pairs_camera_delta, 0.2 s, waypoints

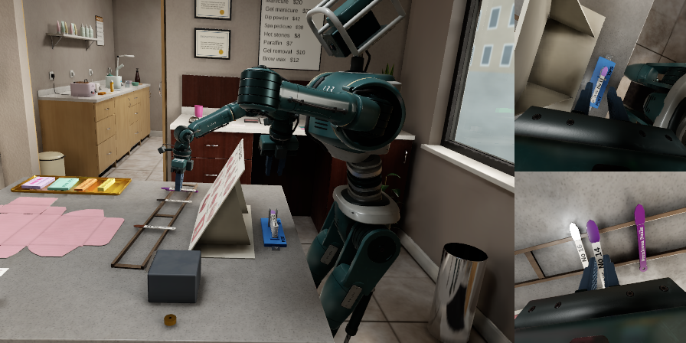R -305 60 1510, -15 95 28, 6 -28 96, 12. L 52 -1 1227, -12 80 58, 98 -1 21, 28. Base. Camera 547, 5 -96 -28

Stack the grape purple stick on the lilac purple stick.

R: position x=+29 y=-44 z=-27 rotation rx=-0.1 ry=+3.1 rz=+0.8 grip=-12 | L: position x=-15 y=-62 z=-18 rotation rx=+0.6 ry=-7.0 rz=-2.0 | base forward=+0 left=+0 turn_left=+0.0
